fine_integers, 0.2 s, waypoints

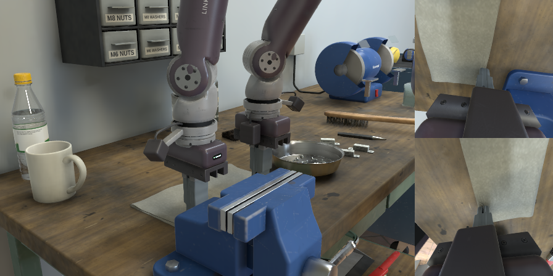R 378 175 17, 2 -1 -100, 100 -3 2, 2. L 376 356 15, 2 -1 -100, -100 6 -2, 0. Camera -42 782 319, 65 -71 -29, -74 -67 -2
37802,17500,1733,22412,21778,150,175,37644,35589,1464,-21462,22825,-275,0

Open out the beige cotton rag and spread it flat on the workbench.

37718,17352,1326,22412,21775,83,35,37653,35598,1428,-21458,22812,-261,42
